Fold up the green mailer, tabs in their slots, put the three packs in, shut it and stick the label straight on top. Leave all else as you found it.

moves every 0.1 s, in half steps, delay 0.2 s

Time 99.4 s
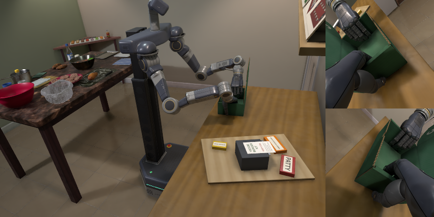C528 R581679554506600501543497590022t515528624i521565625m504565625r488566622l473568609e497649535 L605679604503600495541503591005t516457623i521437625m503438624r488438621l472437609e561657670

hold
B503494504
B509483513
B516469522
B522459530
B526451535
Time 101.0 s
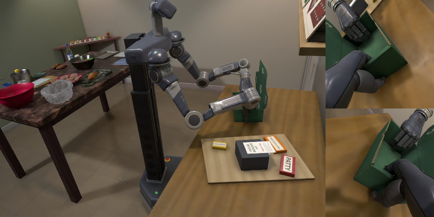C528 R601679531505600502523497597022t515528624i521565625m504565625r488566622l473568609e523649495 L614679585504600496521503598005t516457623i520437625m503437625r487438622l472437609e557657640

Li500506498m500505498r500502499
hold
hold
hold
Rt500496500i500504500m500504500r500504500l500504500 L499508502
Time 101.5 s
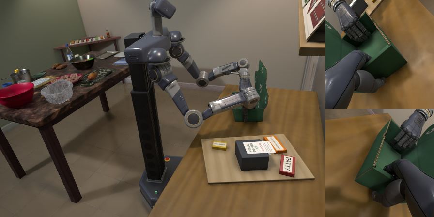C528 R601679531505600502523497597022t515528624i521565625m504565625r488566622l473568609e523649495 L614679586504600496521503598005t516458624i521438625m504439625r487439621l472437609e557657640

R497490500t500488500i500512500m500513500r500511500l500512500 L499514502t500492497i500504499m500503499r501500500
R498454499t500480500i500520500m500517500r500515500l499520500 L499514502t500494498
R499416494t500477500i500523500m500523500r500520500l500520499 Lt500495498i500503500
R499398494t500483500r500516500
R497400495r500512499l500506498 Lt500496499i500502500r499500500
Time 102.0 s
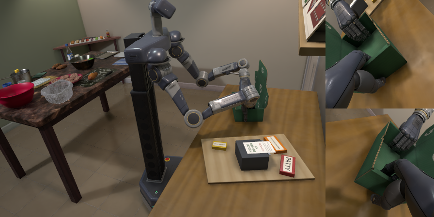C528 R601672531506600502523497597051t515514625i521580625m504579625r488578622l472585610e525646493 L614679586505600495521503598005t516458623i521438625m503438625r488438621l472437609e556657640

R484420492 Lm501502500
R474444484500502500500e499480479
R479466472498510499500r500501500l500502499 Lt500496499
R490484458496520499500 Lm500502499
R502494444496530499500
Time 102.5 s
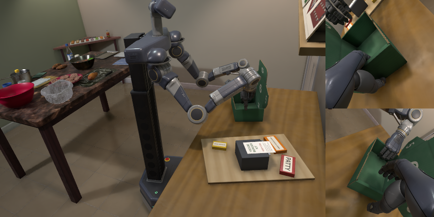C528 R597651528506600501525497597077t515501624i521592625m504592625r488593621l472594608e527639488 L614680586504600495521504598006t516458624i521438625m504438625r487438621l472437609e556657640

R511498436494536498500
R515500435493536499500 Li500501500
R515500435493536499500
R516500433493538496500
R516500433493538496500
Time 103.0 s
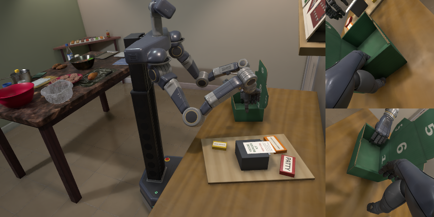C528 R599650510506600493555502584077t515501624i521592625m504592625r488593621l473592608e521640484 L614680586504600495521504598006t516459624i521438625m504438625r487438621l472437609e556657640

R513500433491538498500
R516498433493538496500e489492485
R516498433493536496500
R516500433491536498500
R515500435491538498500
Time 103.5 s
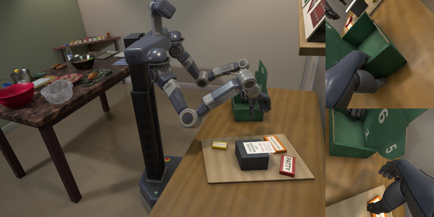C528 R603650492505599486579504561077t515501624i521592625m504592625r488593621l473592608e518639481 L614680586504600495521504598006t516459624i521438625m504438625r487438621l472437609e556657640

R515498435493538496500
R516498433493536496500
R516500433493536496500
R516500436493538496500
R514502439493538496500
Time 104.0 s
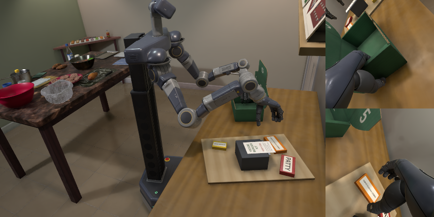C528 R607650473501598478595506530077t515501624i521592625m504592625r488593621l473592608e518637479 L614680586504600495521504598006t516459624i521438625m504438625r487438621l472437609e556657640

R514504442491536498500
R514508445491536498500e508486496
R515512440491536498500
R516518433493536496500
R515526435493536496500
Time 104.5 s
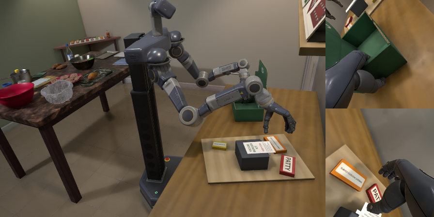C528 R611651456494596472600505495077t515501624i521592625m504592625r488593621l473592608e520633478 L614680586504600495521504598006t516459624i521438625m504438625r487438621l472437609e556657640

R514532439493536496500
R514536442491536498500
R515534447491534498500
R510520469494522498500
hold
